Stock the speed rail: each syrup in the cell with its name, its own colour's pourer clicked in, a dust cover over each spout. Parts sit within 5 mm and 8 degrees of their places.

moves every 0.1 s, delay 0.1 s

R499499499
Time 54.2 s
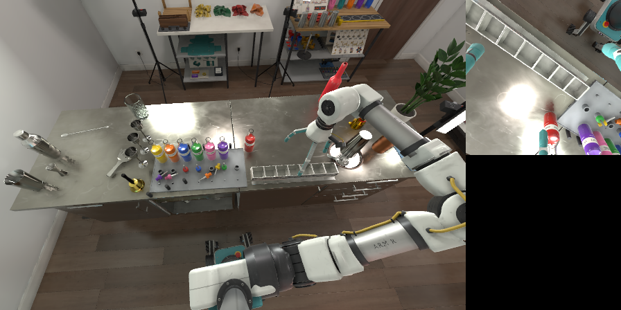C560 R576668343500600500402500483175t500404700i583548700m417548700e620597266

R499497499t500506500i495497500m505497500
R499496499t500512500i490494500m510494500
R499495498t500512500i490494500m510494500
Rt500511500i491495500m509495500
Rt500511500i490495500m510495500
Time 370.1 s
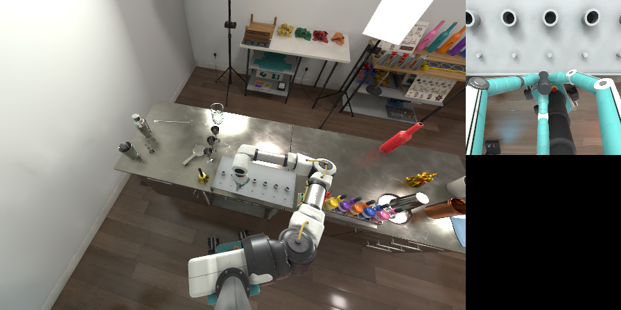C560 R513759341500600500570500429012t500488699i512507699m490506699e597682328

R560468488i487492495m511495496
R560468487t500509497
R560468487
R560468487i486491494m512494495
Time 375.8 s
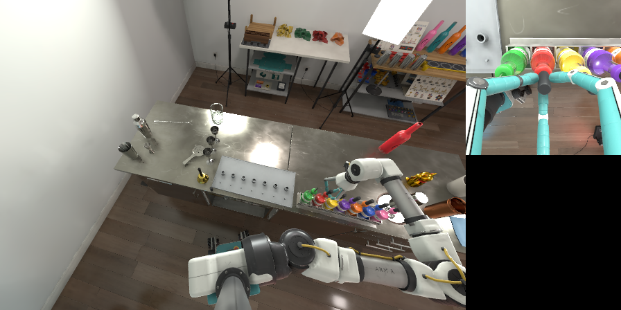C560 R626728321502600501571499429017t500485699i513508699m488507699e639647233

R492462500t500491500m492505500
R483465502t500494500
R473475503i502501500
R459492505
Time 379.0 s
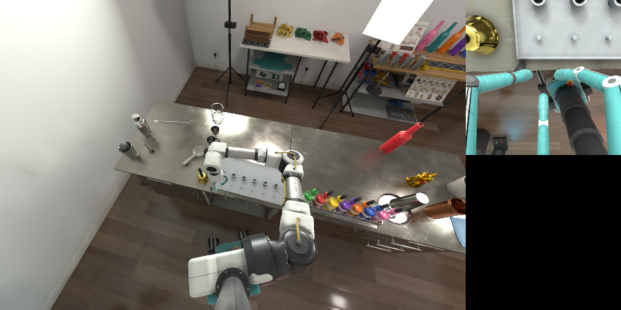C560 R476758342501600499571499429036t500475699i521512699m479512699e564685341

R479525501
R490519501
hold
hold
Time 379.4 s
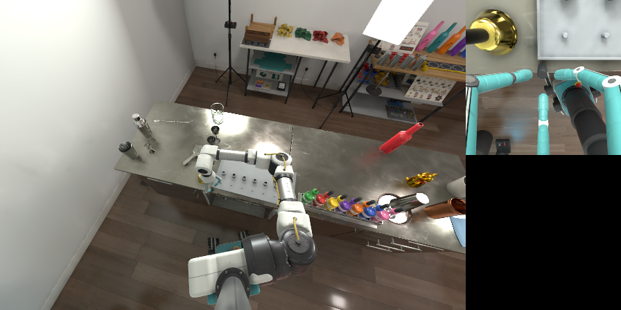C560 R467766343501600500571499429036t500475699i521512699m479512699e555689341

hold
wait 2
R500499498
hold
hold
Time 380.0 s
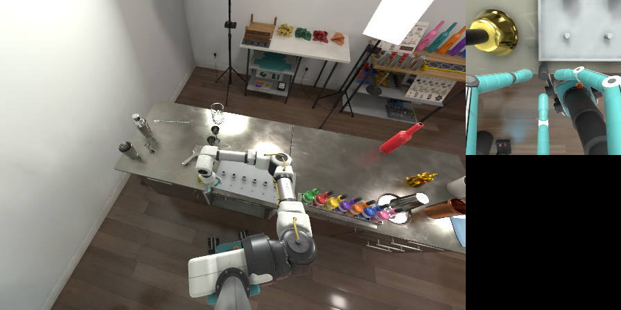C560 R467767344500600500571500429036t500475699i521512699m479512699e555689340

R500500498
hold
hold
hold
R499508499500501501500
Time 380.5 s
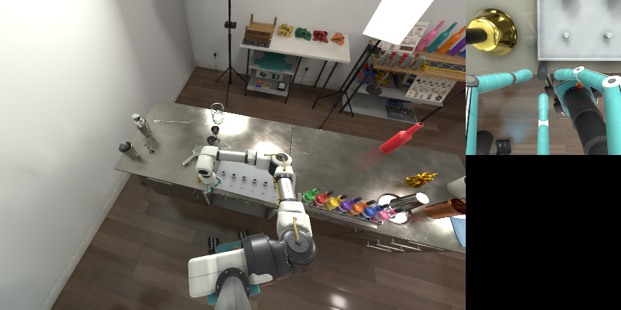C560 R467767343500600500571500429036t500475699i521512699m479512699e555690340

R498517499
R499525499
R499526499
R499523499
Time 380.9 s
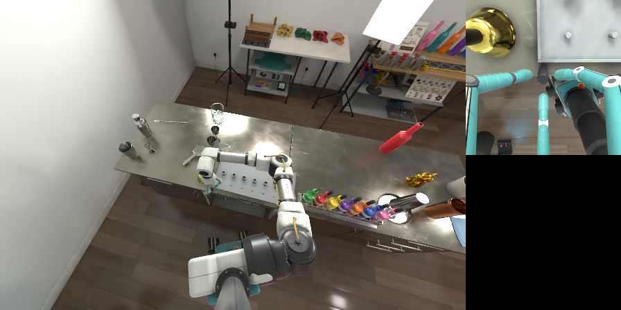C560 R467772343499600500570500429036t500475699i521512699m479512699e555692339

R499518499
R499511499
hold
hold
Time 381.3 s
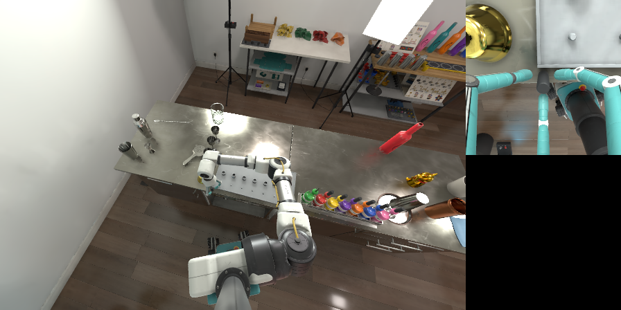C560 R467779343499600500570500429036t500475699i521512699m479512699e555695338

hold
hold
Rt500504500i496497500m504498500
hold
Ri496497500
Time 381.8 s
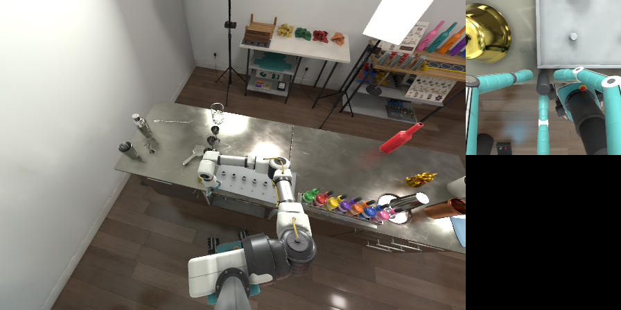C560 R467780343499600500570500429031t500477699i519511699m481511699e555695338

Rt500504500i496498500m503498500
Ri496498500m503498500
Rt500504500i496498500m503498500
Rt500504500i496498500m503498500
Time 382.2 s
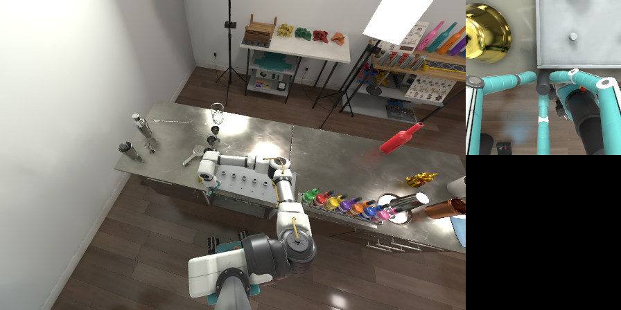C560 R467780343499600500570500429021t500482699i514508699m485509699e555695338

Ri496498500m503498500
Rt500504500i496497500m503498500
Rt500499500i500499500m504498500
Rt500502499i496497498m504498499
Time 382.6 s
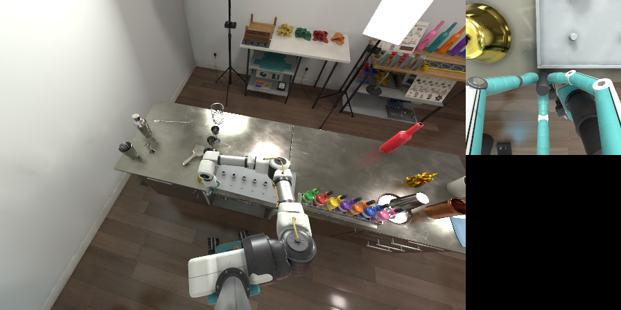C560 R467780343499600500570500429015t500485699i511507700m487507699e555695338

Rt500506498i490495496m508495497
Rt500510497i487494495m510494496
Rt500507498i490495497m508496497
R500493498
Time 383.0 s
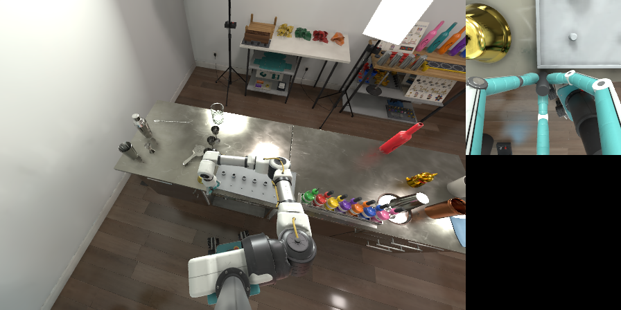C560 R467780343499600500570500429013t500486699i510506699m488506699e555695338

R503481498m509496496
R512472497i491495496
R525468496
R540468494
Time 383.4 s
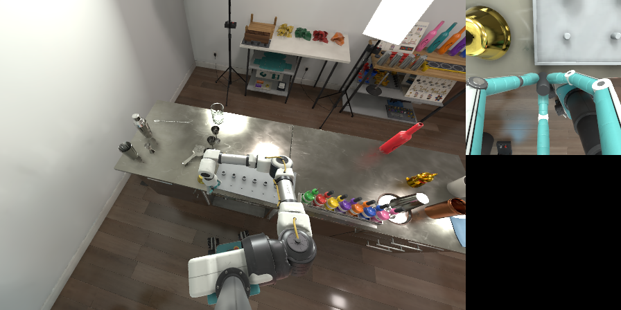C560 R469774343499600500570501429013t500486699i510506699m489506699e557693339

R552470492
R560472491e560478492
R563473490t500507498i489494496m509494497e563478487
R564473490m510494496
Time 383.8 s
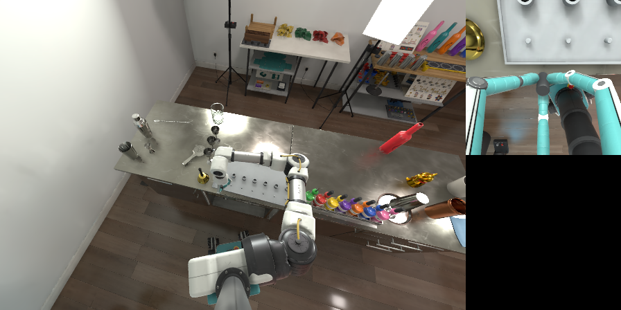C560 R486764341499600501570501429013t500486699i510506699m489506699e573687338

R564473490
R564473490t500509497i487493495m512494495
R563473490m513494495
R563473490
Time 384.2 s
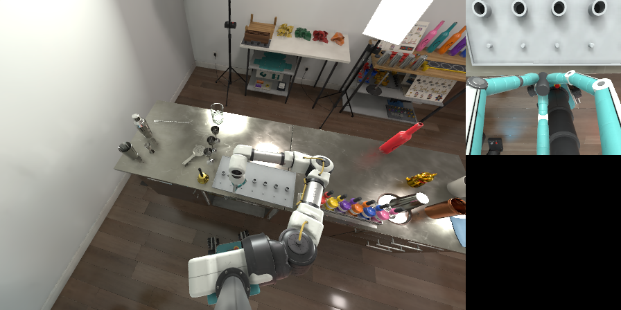C560 R508755338499600501570501429013t500486699i510506699m489506699e594680331

R563473490
R564473491i486492494m512493495
R564473490
R564473490
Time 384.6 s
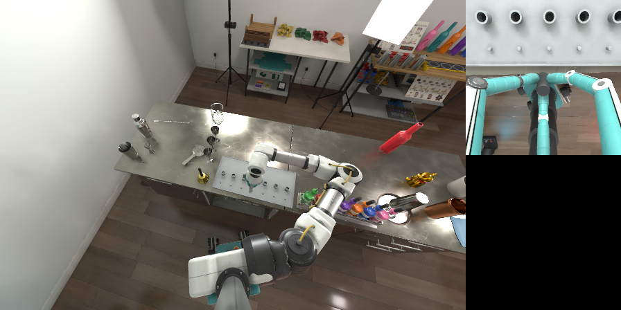C560 R529747335499600500570501429012t500487698i510506699m489506699e614672317

R563473490
R563473490
R563473491
R563473491
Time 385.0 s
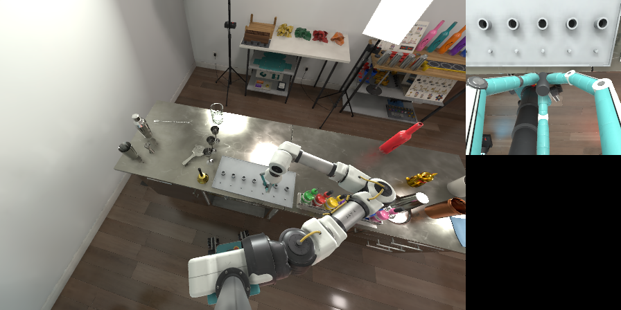C560 R551738332499600500570501429012t500487698i510506699m489506699e630664297

R563473490
R564472490500500499500
R564472490e515480432
R564472491e510486436
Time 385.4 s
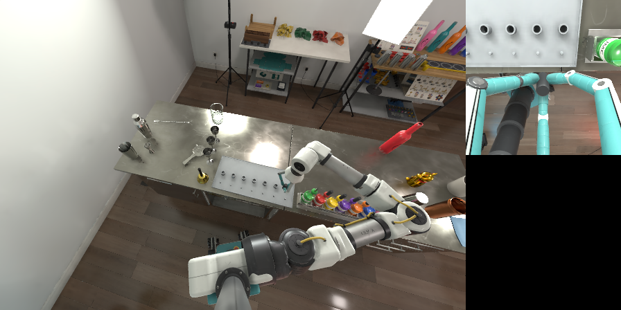C560 R573729330499600500570501429012t500487698i510506699m489506699e639656275

R563473491500499499500e506489440
R563473490
R562474490
R556475490
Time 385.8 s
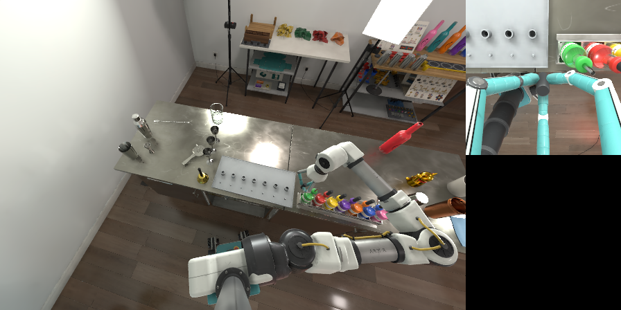C560 R594720327499600500571501429012t500487698i510506699m489506699e642651254

R547479492
R532485494
R517492497
hold
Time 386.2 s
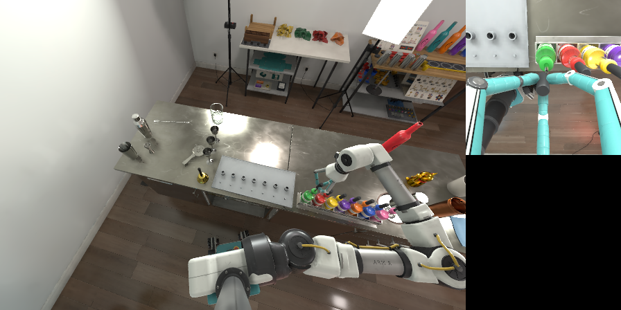C560 R609714325499600500571501429012t500487698i510506699m489506699e641648243

hold
hold
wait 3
R498498500
hold
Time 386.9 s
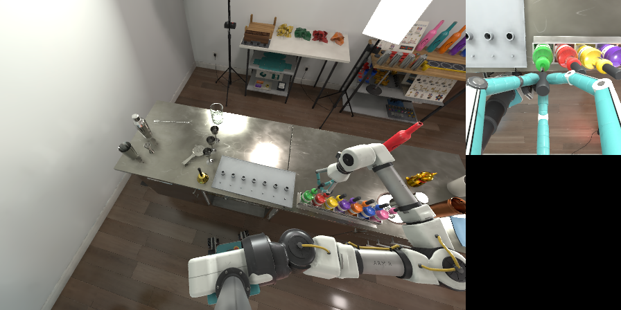C560 R610714325500600500571500429012t500487698i510506699m489506699e641648242

hold
R499499500
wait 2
R499504499
R499509500i487493495m513494495
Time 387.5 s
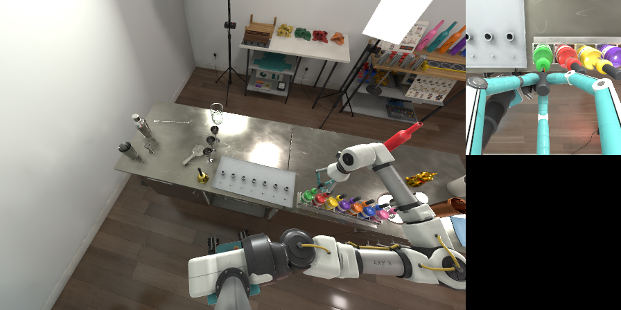C560 R610714326500600500571500429012t500487698i510506699m489506699e641648242

R499512499
R499512500
R499512499
R499514499
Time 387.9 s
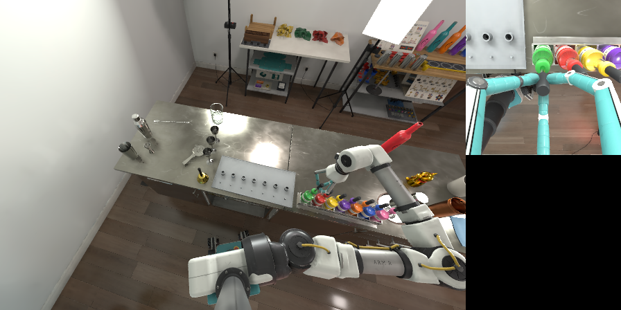C560 R610717326500600500571500429012t500487698i510506699m489507699e641648242

R499518499e500502498
R499522499e500502498
R498522499e500503500
R498519499
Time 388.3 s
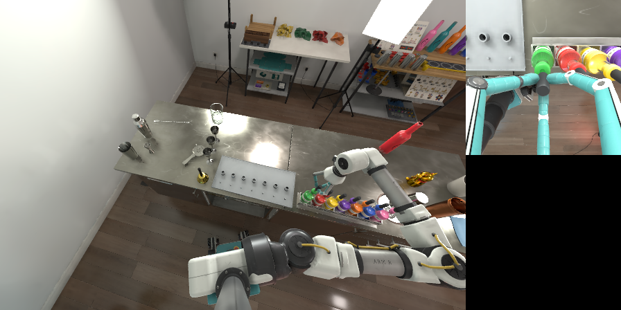C560 R611723326500600500571500429012t500487698i510506699m489507699e641648242

R498511499
R499505499
hold
hold
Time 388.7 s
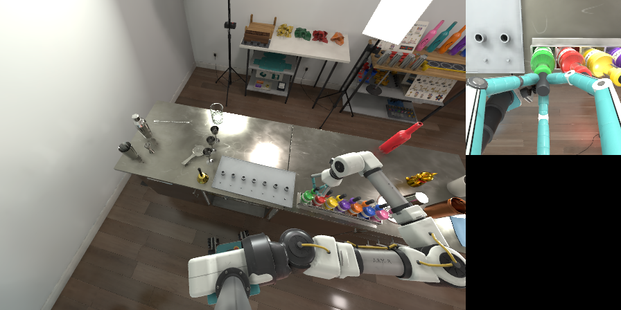C560 R610729326500600500571500429012t500487698i510506699m489506699e641649242

R499498499t500504499i493497498m506496498
Rt500501500i500500501m500500501
R499496499t500499500i501500500m499501500
R499495499t500498500i501501500m499501500
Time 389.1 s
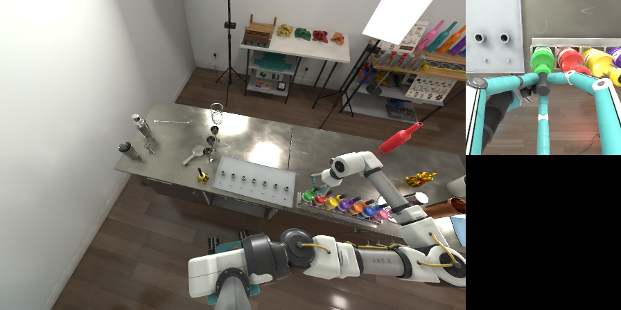C560 R610728326500600500571500429015t500486699i511506700m488507699e641649242

R499492500t500498500i501501499m498501499
R499486500t500497500i502501500
R498474500t500491500i509505500m493504500
R498462499t500486500i514508500m488507500
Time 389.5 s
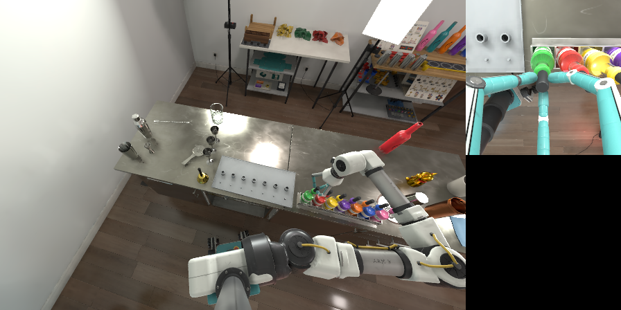C560 R611726326500600500571500429020t500482699i513508699m486508699e641649242

R498450499t500482501i517510500m484509501e500502502
R499444499t500483501i516509500m484509501
R498448499
R499459499
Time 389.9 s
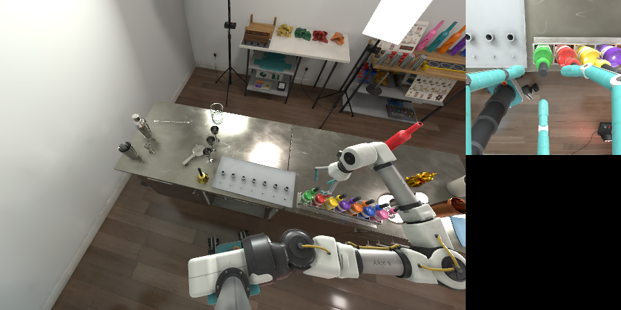C560 R611710326500600501571501429063t500461700i533519700m468519700e641649242

R498475499
R499487499
hold
hold
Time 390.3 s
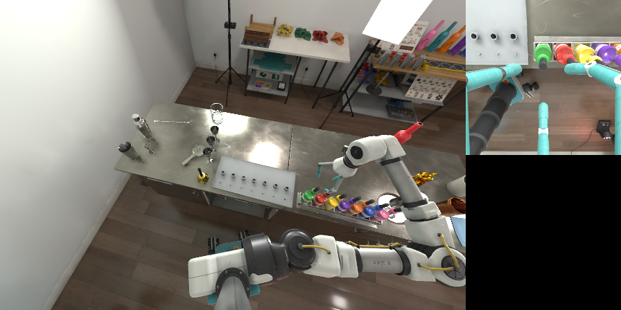C560 R611701326500600500571500429069t500458700i536520700m465520700e641649244

R498499499
hold
hold
hold
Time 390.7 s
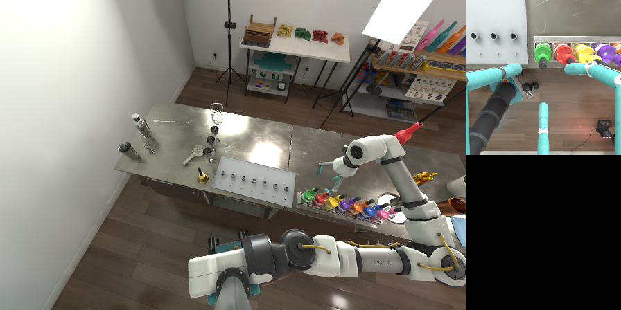C560 R610701326500600500571500429069t500458700i536520700m465520700e641649245

hold
hold
hold
hold
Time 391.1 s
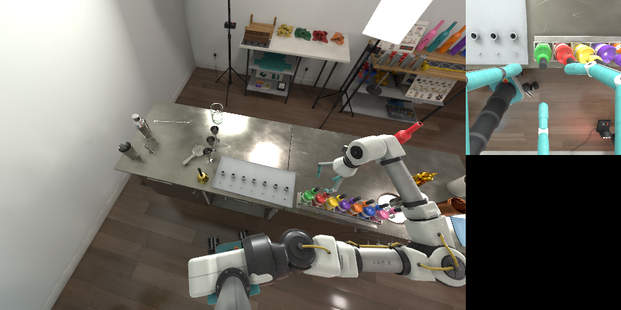C560 R610701326500600500571500429069t500458700i536520700m465520700e641649245

done
